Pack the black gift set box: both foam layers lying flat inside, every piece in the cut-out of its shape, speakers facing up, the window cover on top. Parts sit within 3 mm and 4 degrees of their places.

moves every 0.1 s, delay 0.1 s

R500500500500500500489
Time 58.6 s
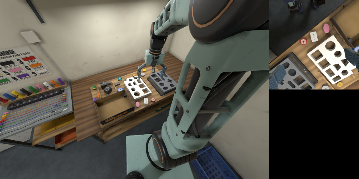C552 R524606363500600500400500493138e525501282

R496500506500498500500
R490500514499494501469
R483501526499490502500
R477500536499486503468
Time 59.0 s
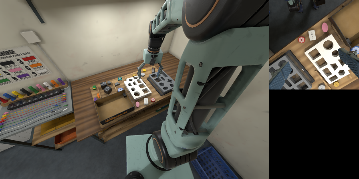C552 R520606369499600499401499485106e523503289

R473500541499484504500
R472501543499483504471
R475510539500485504500
R479524533501487503500
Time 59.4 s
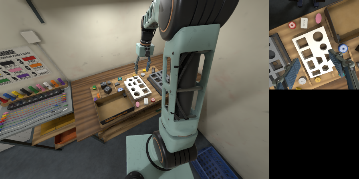C552 R508608387494600496408493461072e519511307

R486537521501492502500
R494547509501497501500
R500552501
R501553499
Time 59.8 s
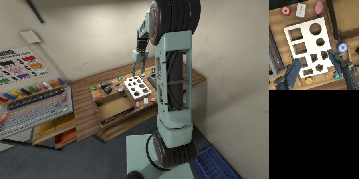C552 R505627393493600495412491454072e517518318

R500553499
R500553499
R500547500
R500538500
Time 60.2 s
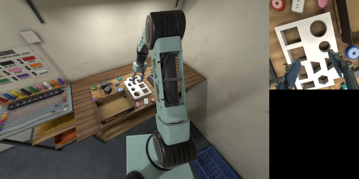C552 R505650393493600495411491454072e516527326

R500526500
R501516499
R500508500
R500503500
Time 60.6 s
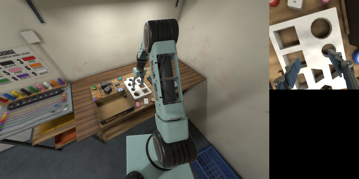C552 R505658393493600496411492454072e516530330

hold
hold
R500501500
R500508500
R500515499
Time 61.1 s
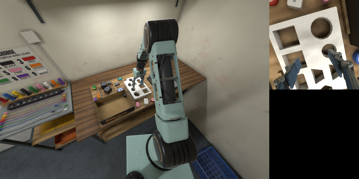C552 R505659393493600496411492454072e516531331

R499518499
R499517499
R499514499
R499509500
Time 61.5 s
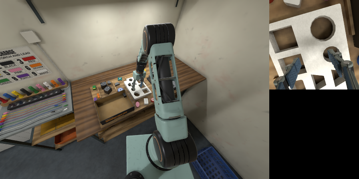C552 R504667392493600496411492454072e516535333

R499505500
hold
hold
R501499500500500500475
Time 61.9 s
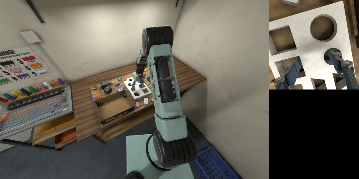C552 R504668392493600496411492454072e515536334

hold
hold
hold
hold
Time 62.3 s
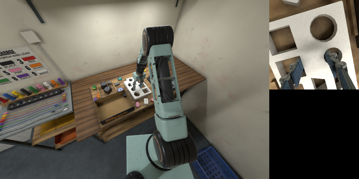C552 R504668392493600496411492454055e515535334

hold
hold
hold
R500488500
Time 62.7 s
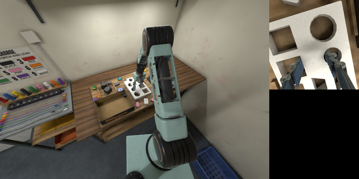C552 R504668392493600496411492454053e516535334

R499475500501500499500
R499460499502500496500
R498454498502501494500
R491464491501508495500
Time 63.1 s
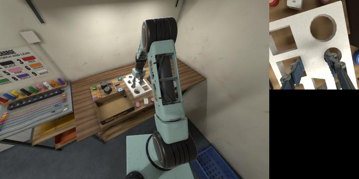C552 R504652392497600499411497455053e513526326

R482480484500515497500
R478493481500517499500
R478498480500518500500e481493485
R478500479499518500500e482494485
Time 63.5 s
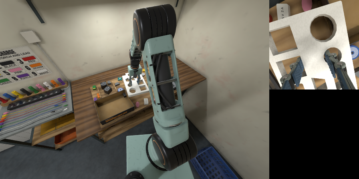C552 R495647384500600500402500479053e505521317

R477500479499518500500
R478500480499518500500
R478500480500518500500
R477500479500518500500
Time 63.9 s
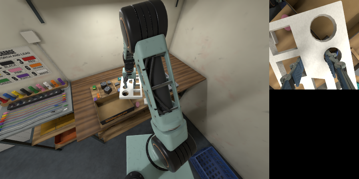C552 R485647375500600500400500506053e499518311

R478500479500518499500
R478500480499518500500
R478500480499518500500
R478500479500518500500
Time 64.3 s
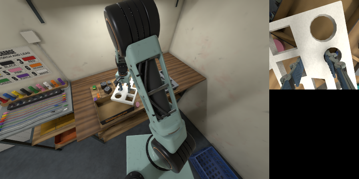C552 R475647366500600499406500534053e493517305

R478500479500518500500
R478500479500518500500
R478500480500518500500
R477500480500518500500
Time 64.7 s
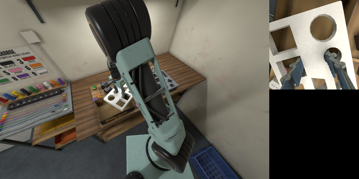C552 R465647357500600500419500559053e488516298

R478500480499518500500
R478500479499518500500
R478500479500518500500
R479500480500518500500
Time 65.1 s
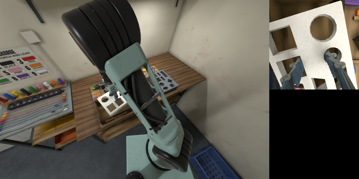C552 R455647348500600500439500579053e483516291

R481501483500516500500
R486505488500511500500
R492509492500507500500
R496509497
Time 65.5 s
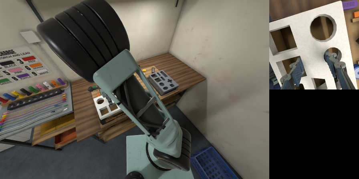C552 R449649342500600500455500589053e479517287

R499507499
R500503500
R500501500
hold
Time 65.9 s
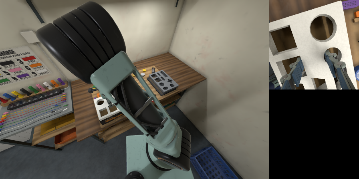C552 R448651342500600500455500589053e478518288

hold
R500500500500501500500
R499501500
R498502501
R498502501500501500500
